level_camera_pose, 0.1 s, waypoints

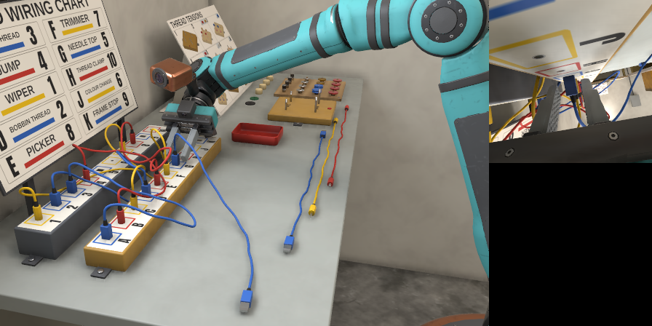R -141 399 934, -23 50 -84, 96 0 -27, 28. Base. Camera 455, 0 41 91, 100 0 0
R465600483477550416596500473028 B500500500

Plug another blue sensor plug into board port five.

R466600483453553430583499444028
